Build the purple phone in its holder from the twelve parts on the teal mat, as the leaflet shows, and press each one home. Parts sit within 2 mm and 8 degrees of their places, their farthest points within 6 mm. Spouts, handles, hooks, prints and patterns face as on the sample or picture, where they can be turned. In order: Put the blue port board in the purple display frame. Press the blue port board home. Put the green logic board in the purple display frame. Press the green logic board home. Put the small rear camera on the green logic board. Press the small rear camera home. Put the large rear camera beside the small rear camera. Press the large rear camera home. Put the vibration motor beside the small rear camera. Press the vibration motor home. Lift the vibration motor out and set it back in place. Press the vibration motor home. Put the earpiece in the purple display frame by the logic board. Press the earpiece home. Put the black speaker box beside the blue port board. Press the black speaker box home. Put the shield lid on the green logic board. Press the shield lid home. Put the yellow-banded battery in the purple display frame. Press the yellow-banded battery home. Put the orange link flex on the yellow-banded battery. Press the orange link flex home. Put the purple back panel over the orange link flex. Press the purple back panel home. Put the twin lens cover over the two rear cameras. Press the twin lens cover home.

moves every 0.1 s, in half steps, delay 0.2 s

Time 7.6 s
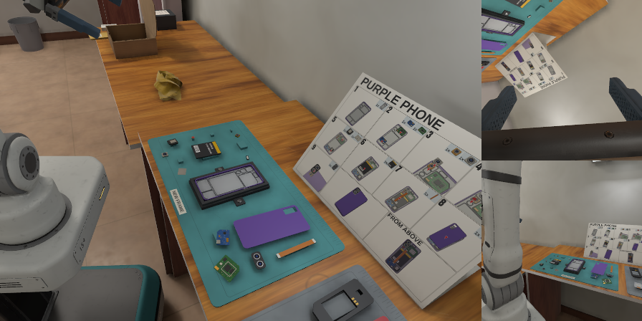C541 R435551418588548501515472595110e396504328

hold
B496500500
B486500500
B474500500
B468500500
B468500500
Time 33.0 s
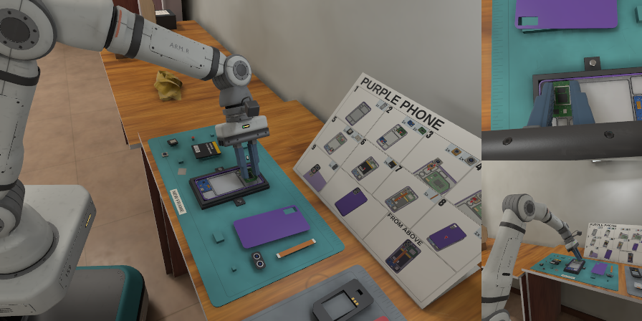C541 R513620374523584451410500457018e419540371

hold
R502506498
R502510498498498498500
R500510498
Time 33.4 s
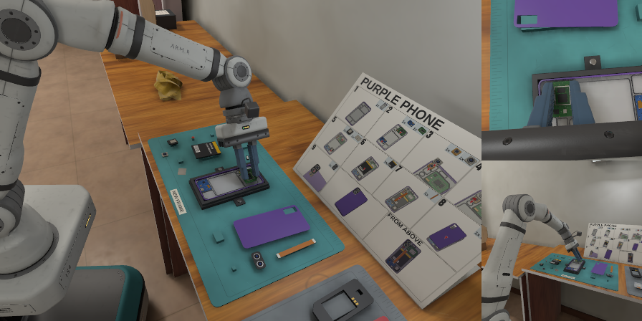C541 R514621374523584451410500457018e420540371

R500508500
hold
R500504500
hold
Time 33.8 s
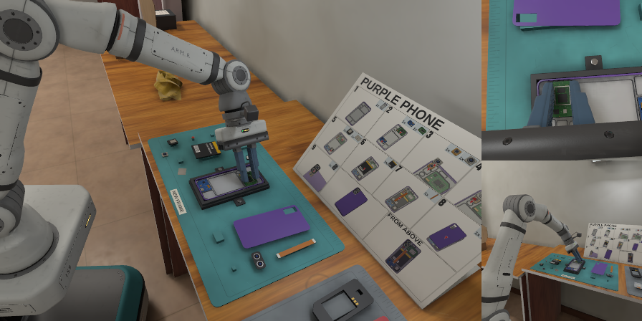C541 R514623374524583450410500456018e420540371

R500500500
hold
hold
R500500500498500500505
hold
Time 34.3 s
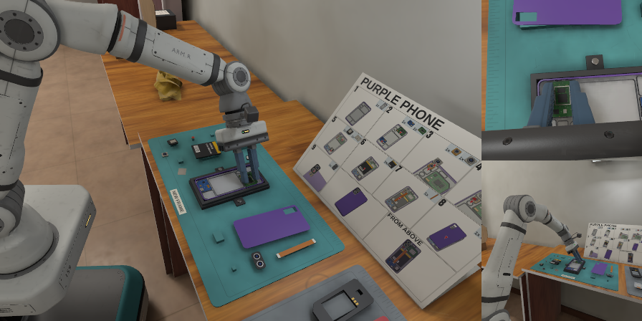C541 R514623374524583450410500456018e420541371

hold
hold
R500498500
R500494500
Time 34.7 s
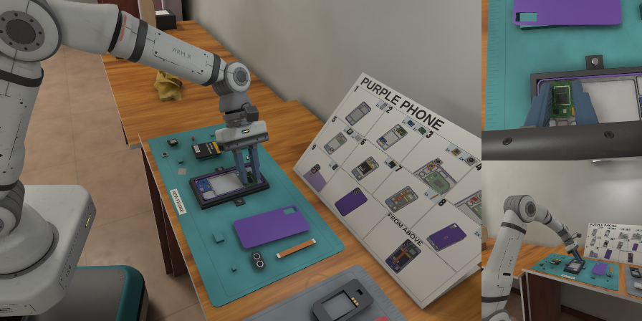C541 R514623374524583449410500456023e420541371

R500490500
R500490500
R500494500500500500497
R500498500500502500496
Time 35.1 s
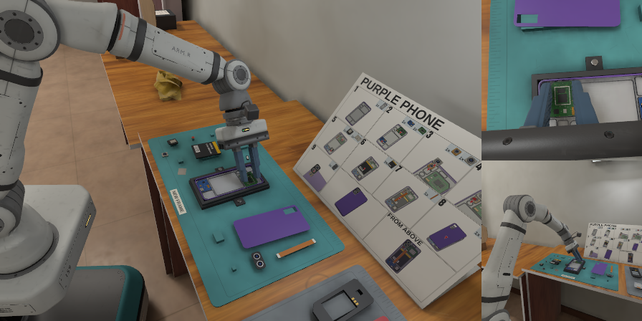C541 R514622374524583449410500456023e420541371

hold
R498500498500502500497
hold
R500500500500500500497
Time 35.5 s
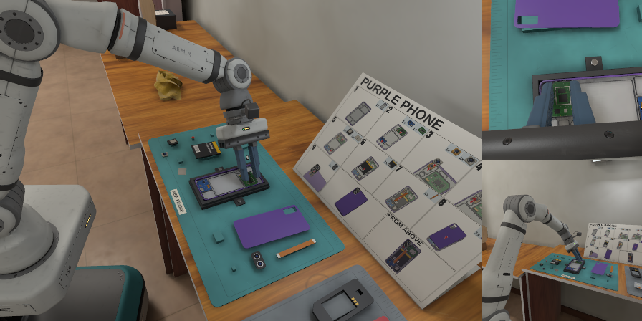C541 R514622374524583449410500457016e420541371

R500500500
hold
hold
hold
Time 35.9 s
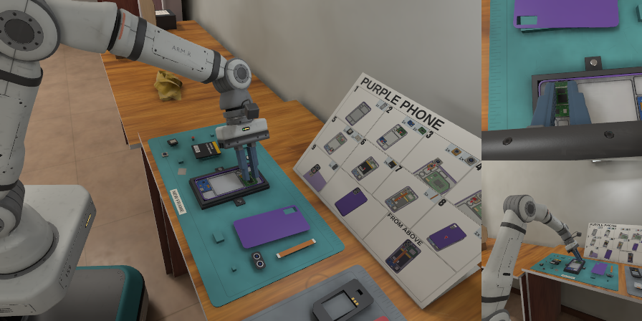C541 R514622374524583449409500458013e420541371

R500504500
R500510500
R500514500
R500518500
R500524498
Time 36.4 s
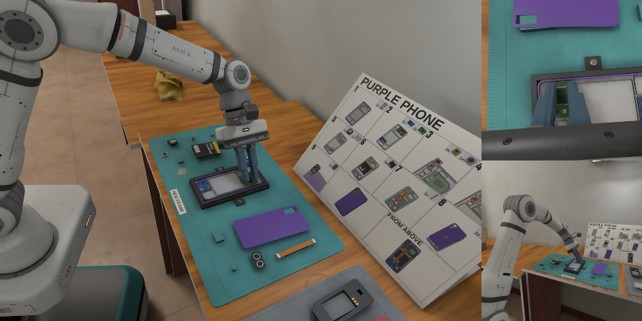C541 R514623374524583449409500457013e420541371

R502532498
R501536496
R503538495
R503540495
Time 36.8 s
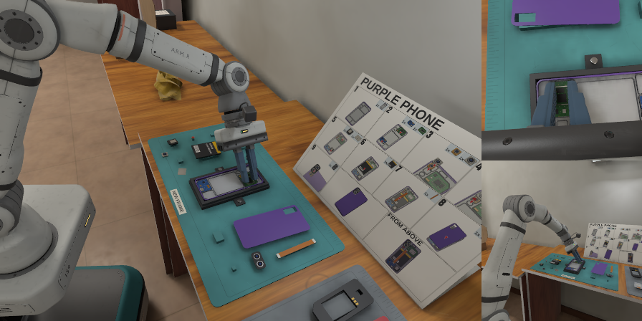C541 R513623374525582449410501457013e421541371

R503538495
R503526495
R503514495
R503502495
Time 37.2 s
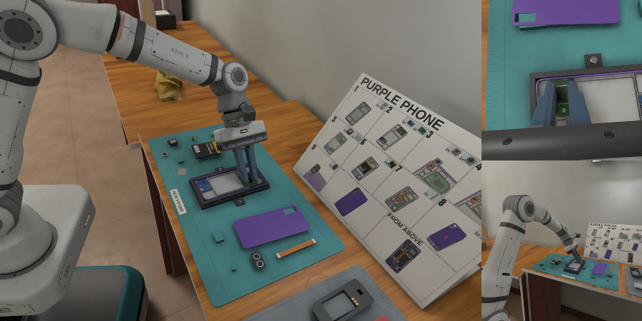C541 R513623374526582449409502457013e421541372

R504492497
R502486498
R500484500
R500490500
